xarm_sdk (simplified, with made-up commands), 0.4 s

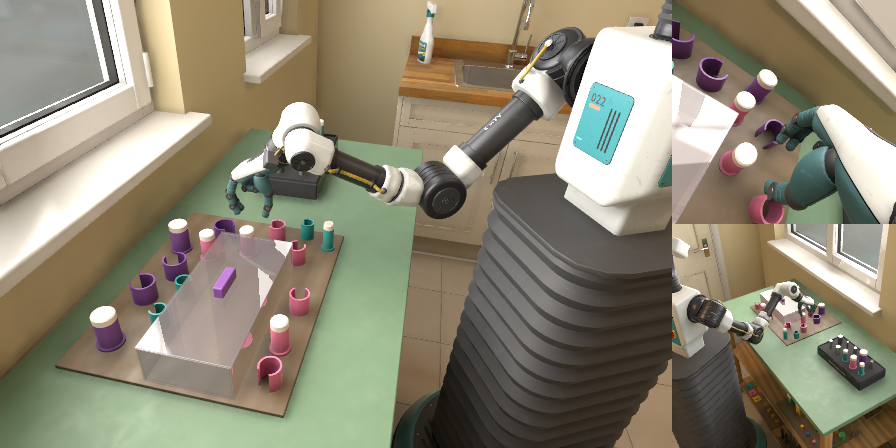R 606 -288 100, -1 0 -100, 86 -52 0, 45, tips 15 17 125, 24 77 125, 6 77 126, -10 40 66, -21 39 60. Base. Camera 673 548 616, -24 -80 -55, -96 26 5
arm.set_servo_cartesian([605.5, -288.1, 100.0, -179.8, 0.4, 58.8])
arm.set_gripper_position(398)
arm.move_thumb(14.5, 16.8, 124.5)
arm.move_index(23.7, 76.9, 125.5)
arm.move_middle(5.8, 76.6, 125.8)
arm.move_ring(-10.2, 40.4, 66.4)
arm.move_little(-21.0, 38.8, 59.7)
base.move(0.0, 0.0, 0.0)

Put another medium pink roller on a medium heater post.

arm.set_servo_cartesian([619.9, -253.2, 94.5, -180.0, 0.1, 62.1])
arm.set_gripper_position(399)
arm.move_thumb(14.6, 16.1, 124.6)
arm.move_middle(5.9, 76.5, 125.9)
arm.move_ring(-10.3, 40.6, 66.5)
arm.move_little(-20.7, 38.7, 59.6)
base.move(0.0, 0.1, 0.0)
